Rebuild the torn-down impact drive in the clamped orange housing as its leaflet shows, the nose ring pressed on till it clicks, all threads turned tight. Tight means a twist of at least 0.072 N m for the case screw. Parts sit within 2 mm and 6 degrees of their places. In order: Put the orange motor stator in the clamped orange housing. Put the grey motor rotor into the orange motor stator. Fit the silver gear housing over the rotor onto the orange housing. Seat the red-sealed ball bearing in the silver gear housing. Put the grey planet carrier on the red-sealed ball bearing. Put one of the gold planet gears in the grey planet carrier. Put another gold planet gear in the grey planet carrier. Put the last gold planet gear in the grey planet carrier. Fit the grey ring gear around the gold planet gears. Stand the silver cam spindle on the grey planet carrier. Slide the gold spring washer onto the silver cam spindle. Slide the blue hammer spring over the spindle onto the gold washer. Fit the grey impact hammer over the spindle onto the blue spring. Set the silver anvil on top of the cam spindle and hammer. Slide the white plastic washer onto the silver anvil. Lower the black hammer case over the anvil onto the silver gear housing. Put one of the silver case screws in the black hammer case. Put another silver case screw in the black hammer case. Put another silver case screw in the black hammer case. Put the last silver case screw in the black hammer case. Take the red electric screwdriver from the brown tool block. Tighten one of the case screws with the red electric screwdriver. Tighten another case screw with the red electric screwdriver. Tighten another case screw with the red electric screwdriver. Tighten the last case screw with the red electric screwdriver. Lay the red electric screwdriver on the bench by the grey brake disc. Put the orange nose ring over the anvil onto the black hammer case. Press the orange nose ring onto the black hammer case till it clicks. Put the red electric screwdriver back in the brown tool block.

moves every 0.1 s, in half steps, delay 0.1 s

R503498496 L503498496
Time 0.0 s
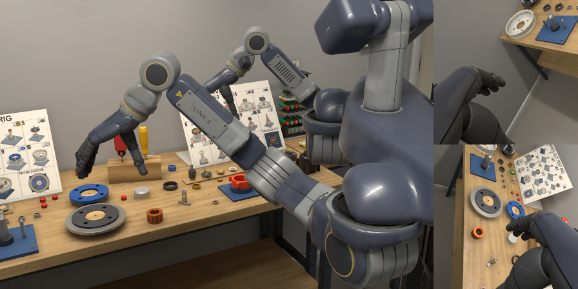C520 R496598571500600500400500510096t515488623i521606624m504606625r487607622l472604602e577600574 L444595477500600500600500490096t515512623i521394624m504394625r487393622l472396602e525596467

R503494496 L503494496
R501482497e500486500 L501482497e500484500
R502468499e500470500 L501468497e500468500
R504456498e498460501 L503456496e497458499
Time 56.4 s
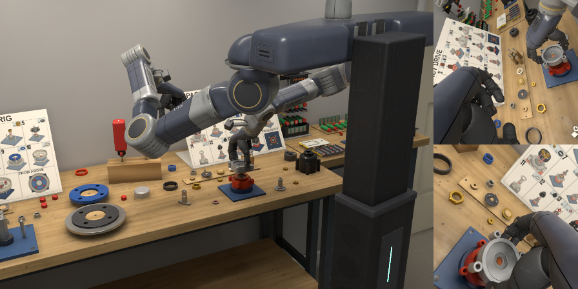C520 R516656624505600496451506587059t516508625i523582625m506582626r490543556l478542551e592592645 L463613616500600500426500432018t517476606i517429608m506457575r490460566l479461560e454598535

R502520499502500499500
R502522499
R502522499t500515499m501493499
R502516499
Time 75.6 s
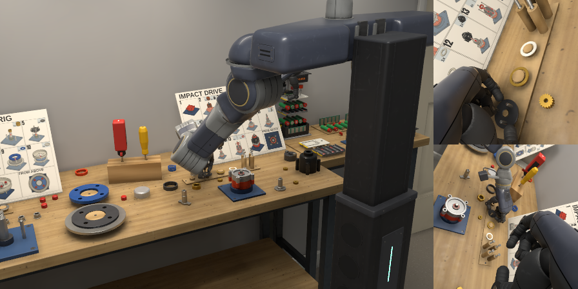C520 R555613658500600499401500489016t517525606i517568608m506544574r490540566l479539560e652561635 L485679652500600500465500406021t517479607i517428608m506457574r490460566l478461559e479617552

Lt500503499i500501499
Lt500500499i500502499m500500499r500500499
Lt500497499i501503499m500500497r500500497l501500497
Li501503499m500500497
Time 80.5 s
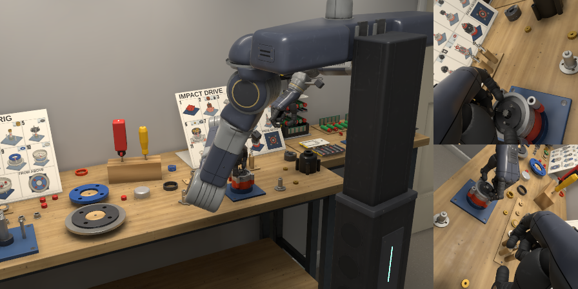C520 R557641662500600499410500457016t517525606i517568608m506544574r490540566l479539560e645578638 L516664624505600500467502406026t516482607i516425608m506456567r490459559l478460554e489632526

R504590511502468499500 L501468497m500500505r500500502l501502503
R504590511500468500500e448544510 L496446497r500500502l500500502
R504586511500472500500e447534511 L475434488500504500500m500500502l500500502
R503578510502478499500 L454432479500508500500r500500502
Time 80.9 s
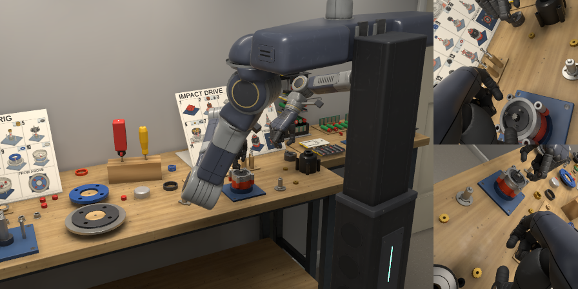C520 R558661665501600499422500437016t517525606i517568608m506544574r490540566l479539560e635589641 L515656623505600500466502406026t516482607i516425608m506456573r490459562l479462557e486631528

R502562504503486501500 L436436471501510502500m500500501r500500502l501500502
R501544497 L427438467501512502500r500500502
R501520497 L424438466499514503500l500499501e450468493
R499504498500500500500 L423440467499514503500r500501501e448464492
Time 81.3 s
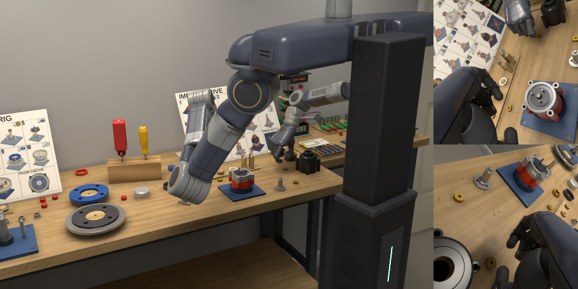C520 R558674666500600500428500430016t517525606i517568608m506544574r490540566l479539560e628596641 L500641618504600500459502409026t516482607i516425608m506456574r490459565l479462559e479627527

L423442467499512503500r500501501e452464492
L423442467499512503500
L423440467501514502500
L423440467501514502500
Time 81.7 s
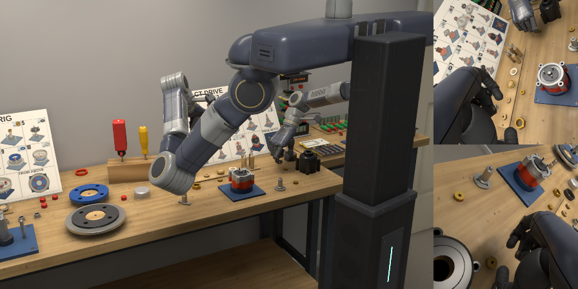C520 R558674666500600499428500430016t517525606i517568608m506544574r490540566l479539560e627596641 L483628611502600500450501413026t516482607i516425608m506456574r490460566l478461559e468619525

L425442468499512503500
L431446470499512503500
L443454475498510501500
L457466480500508500500
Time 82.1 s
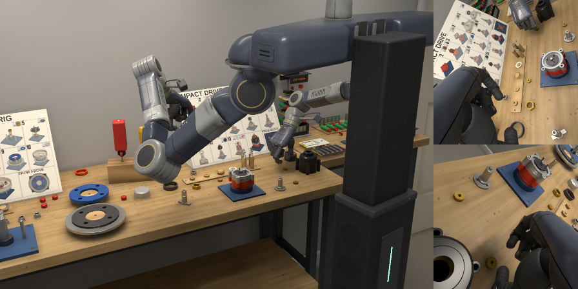C520 R558674666500600499428500430016t517525606i517568608m506544574r490540566l479539560e627596641 L467616605500600500442500419026t516482607i516425608m506456574r490460566l478461559e460611524

L478482489
hold
hold
L502500499
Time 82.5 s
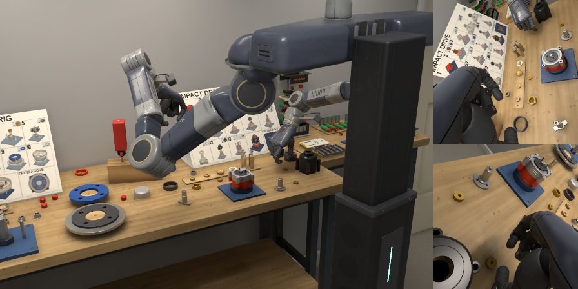C520 R558674666500600499428500430016t517525606i517568608m506544574r490540566l479539560e627596641 L463613603500600501440501420026t516482607i516425608m506456574r490460566l478461559e457607524

R502502499 Lt501496500i501505500
R508518498 Lt501495500
R511534496 Li501505500
R507536496 L501498497
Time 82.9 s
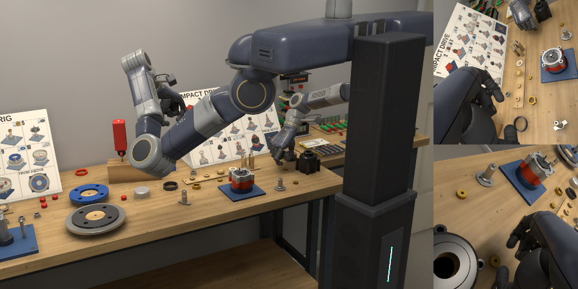C520 R559677666500600499428500430016t517525606i517568608m506544574r490540566l479539560e627597640 L462613603500600500440501420020t517478607i517429608m506456574r490460566l478461559e457607524

R504530498
R502518499
R501506497 Lt499503499i500502499
Lt499500499i500504498m500500498r500499498l501500498
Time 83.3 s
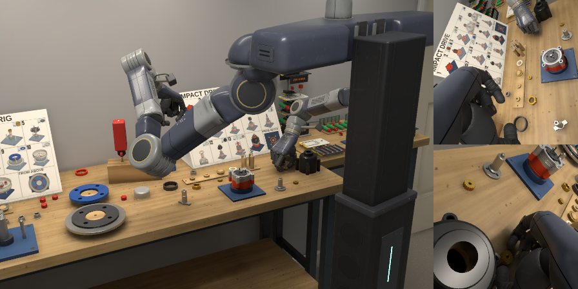C520 R560683666500600499428500430015t517525606i517568608m506544574r490540566l479539560e625600639 L462613603500600500440500420018t517477607i517431608m506456574r490460566l478461559e457607524

Lt500499500i499500500m499500500r501500500l501500500
Ri499501500 Lt500499500i500499500m500500501r500500501
Lt500498500i500501500m500501500r500501500
Lt500498500i500499500m500500501r500500501
L504500498
hold
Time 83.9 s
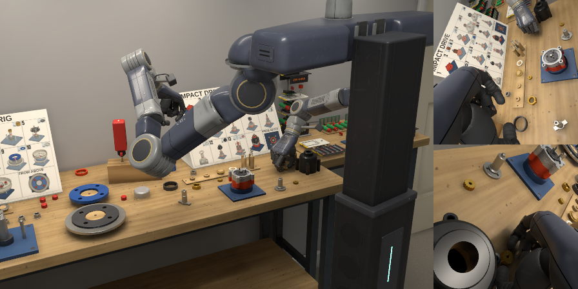C520 R560683666500600499428500430016t517525606i517568607m506544574r490540566l479539560e625600639 L462613603500600500440500420015t517476606i517433607m506457574r490460566l479461559e457607524

hold
Ri499501501
hold
Rt501504500i501496500
Ri501495500
Rt501504500
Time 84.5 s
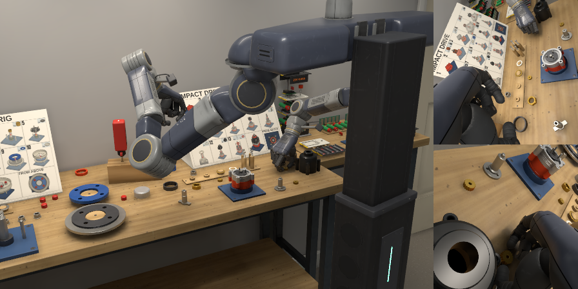C520 R560683666500600499428500430011t517528606i518565608m506544574r490540566l479539560e625600639 L463613603500600500440500420016t517475606i517431607m506456575r490460566l479461559e457607524

Ri500495500
Rt500502500i500495500
Rt499502500i500495500
Rt500503500i501495500
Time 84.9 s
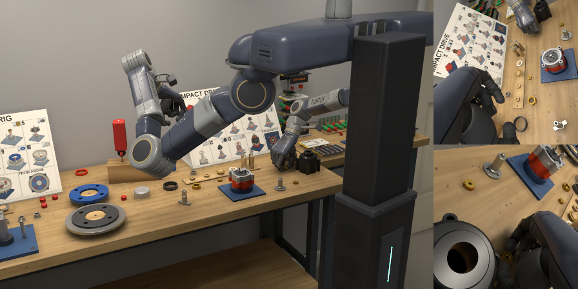C520 R560683666500600499428500430007t518531606i518561608m506544574r490540566l479539560e625600639 L463613603500600500440500420016t517475606i517431607m506456575r490460566l479461559e457607524

Rt500499500i500499500
Rt500502499i500498499m500500498r500500498l500500498
Rt500503498i500498498m500500497r500500497
R501494497t501505498i501496498m500500497r500500497l501500497e498492505
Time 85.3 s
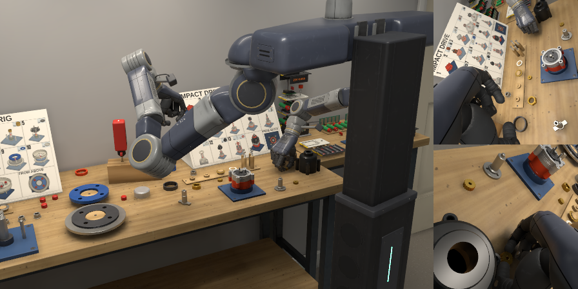C520 R560683666500600499428500430005t517531606i518559608m506544573r490540565l479539559e625600639 L463613603500600500440500420016t517475606i517431607m506456575r490460566l479461559e457607524

R501486497m500500497r500500497
R501472497t500503499i501495498m500500497r500500497l501501497
R501458497m500500497r500500497
R491446491500502500500m500500497r500500497l500500498
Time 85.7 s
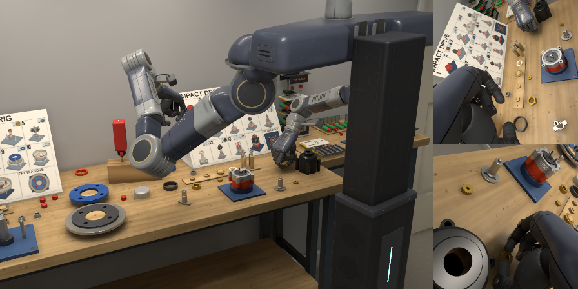C520 R560678666501600499428500430004t518533606i518560608m506544569r490540561l479540555e627598640 L463613603500600500440500420016t517475606i517431607m506456575r490460566l479461559e457607524

R476436477500506500500m500500497r500501498l500500498e518472508
R456438458500510500500e516472507
R439450442498516501500m500501498r500501499l500501499e505484504
R428462435498518501500e496492505
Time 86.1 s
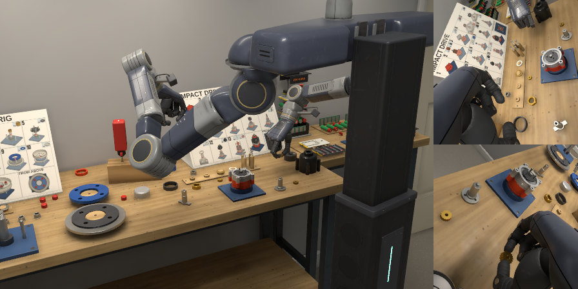C520 R552666660501600499424500435004t518533606i518560608m506544566r490541559l479540553e631593641 L463613603500600500440500420016t517475606i517431607m506456575r490460566l479461559e457607524

R427466433499518503500t500502499r499501499l500501499e489492509
R426468431499518503500e481490511
R427468433498520501500e471490514
R427468430498520501500e466486517
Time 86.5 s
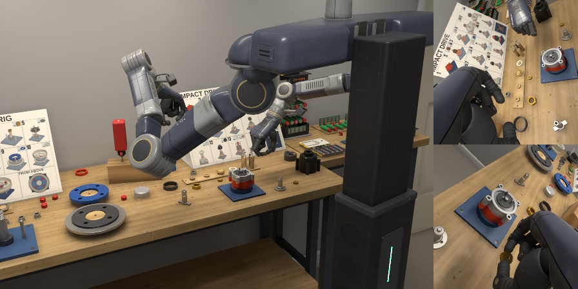C520 R536658646500600499416499446005t518533606i518560608m506545565r490542558l478541552e629590643 L463613603500600500440500420016t517475606i517431607m506456575r490460566l479461559e457607524

R428468432499520503500e458480519
R429468434499518503500e452476520
R429468434499518503500e443474520
R438472441499518503500e442476516
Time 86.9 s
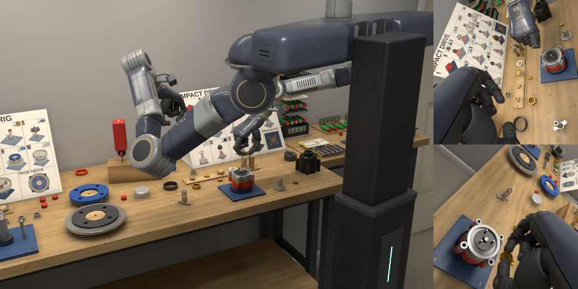C520 R517651629498600498408498460005t518533606i518560608m506545565r490542558l478541552e617584648 L463613603500600500440500420016t517475606i517431607m506456575r490460566l479461559e457607524

R452478454498514501500e451480511
R469484469498508501500 L502498499
hold
hold
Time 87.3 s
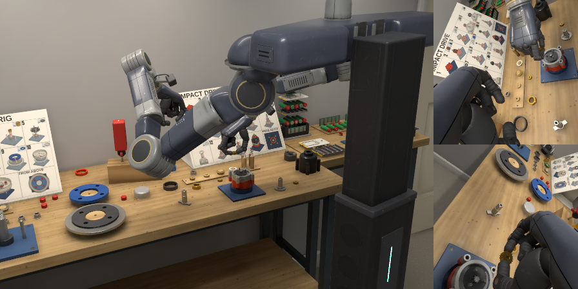C520 R510647622498600498406497466005t518533606i518560608m506545565r490542558l478541552e609581650 L462613603500600500440501420016t517475606i517431607m506456575r490460566l479461559e457607524

R503500501
hold
B500503495
B501511481
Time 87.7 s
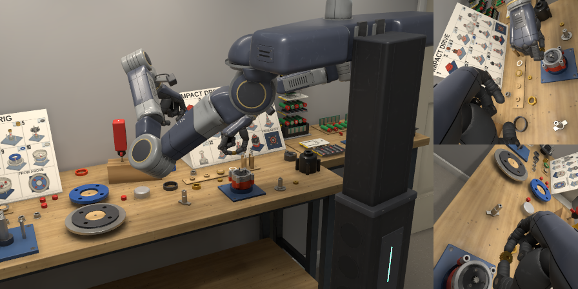C520 R510648623497600498406497466005t518533606i518560608m506545565r490542558l478541552e609581650 L463613603500600500440500420016t517475606i517431607m506456575r490460566l479461559e457607524

R501498497 B503521463
B505528451
L494502497500500500500 B505529450
B503524460
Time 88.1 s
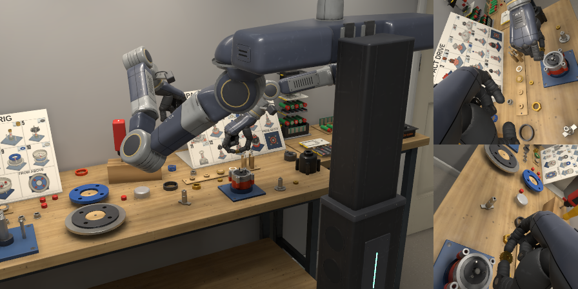C520 R513647626497600498403497478005t518533606i518560608m506545565r490542558l478541552e614581642 L464613612500600500431500428016t517475606i517431607m506456575r490460566l479461559e450607532

B501513477
L510496497
hold
hold
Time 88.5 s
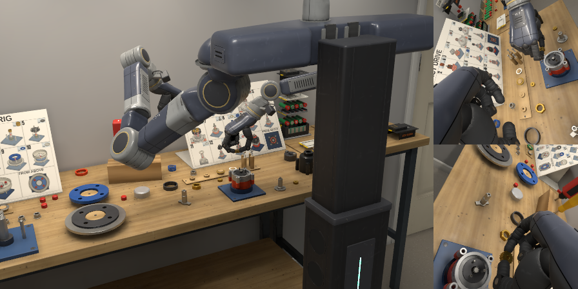C520 R513647626497600498401497484005t518533606i518560608m506545565r490542558l478541552e617581635 L463613615500600500426500432016t517475606i517431607m506456575r490460566l479461559e444607539

hold
hold
hold
hold
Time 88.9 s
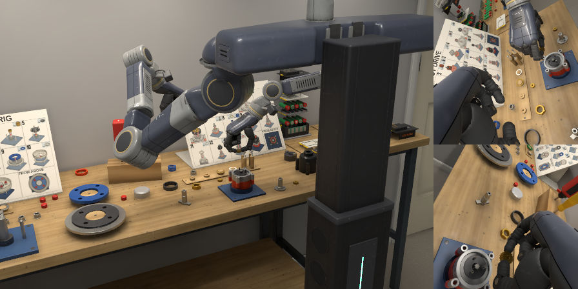C520 R514647627497600498401497483005t518533606i518560608m506545565r490542558l478541552e617581636 L464613615500600500426500432016t517475606i517431607m506456575r490460566l479461559e445607539

hold
hold
hold
R504516498
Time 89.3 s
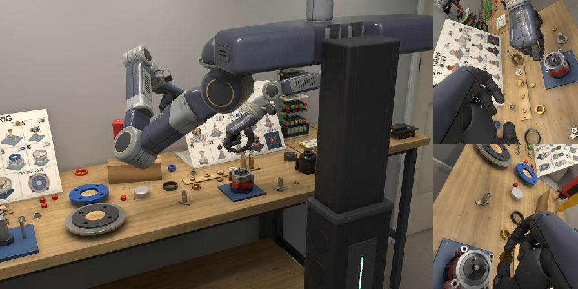C520 R514647627497600498401497483005t518533606i518560608m506545565r490542558l478541552e616581635 L464613615500600500426500432016t517475606i517431607m506456575r490460566l479461559e445607539

R504534498
R504540498
R504534500
R504518500
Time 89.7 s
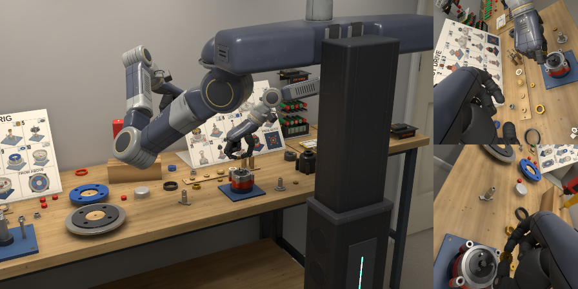C520 R514654627497600498401497483005t518533606i518560608m506545565r490542558l478541552e616585634 L464613615500600500426500432016t517475606i517431607m506456575r490460566l479461559e445607539

hold
hold
hold
R500510496
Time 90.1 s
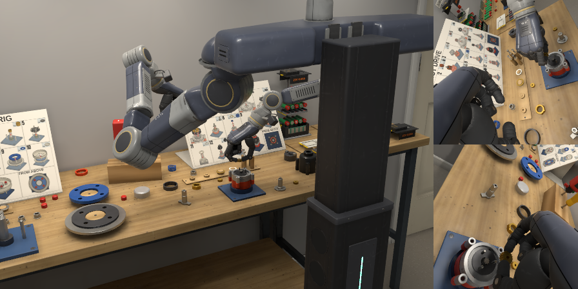C520 R514656627497600498401497483005t518533606i518560608m506545565r490542558l478541552e616587634 L464613615500600500426500432016t517475606i517431607m506456575r490460566l479461559e445607539

R501522493e493506499
R502526495503500501500
R503524496
R503524496
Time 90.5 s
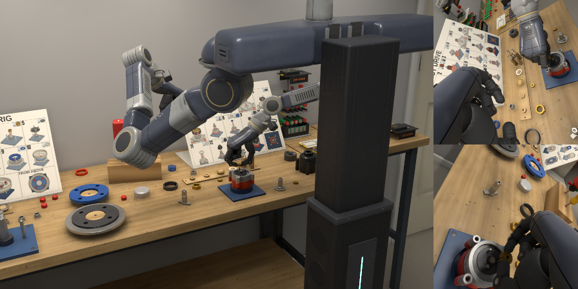C520 R514661626497600499401497483005t518533606i518560608m506545565r490542558l478541552e616588634 L464613615500600500426500432016t517475606i517431607m506456575r490460566l479461559e445607539

R501520497
R501510497
hold
hold
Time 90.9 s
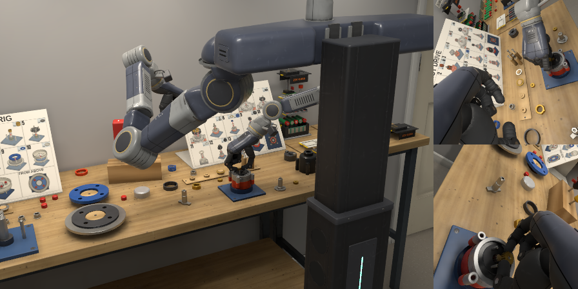C520 R514664626497600499401497484004t518533606i518559608m506545565r490542558l478541552e615590633 L464613615500600500426500432016t517475606i517431607m506456575r490460566l479461559e445607539

Ri500496498
Rt500501500i500499500
Rt500499500i500501500
Rt500497501i500502500
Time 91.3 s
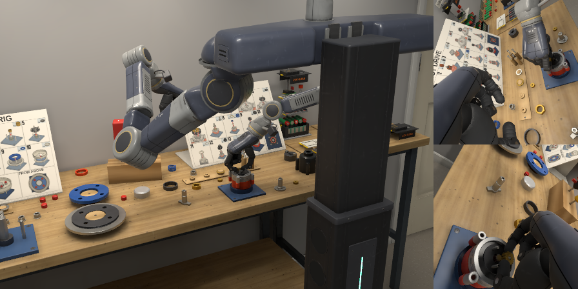C520 R514664626497600499401497483004t518533606i518560608m506545565r490542558l478541552e615590633 L464613615500600500426500432016t517475606i517431607m506456575r490460566l479461559e445607539

Rt500496501i500503500
Rt500495500i500504500
Rt499495500i499507499m500499504r500500502l500498502
Ri499506500m500499507l501498503
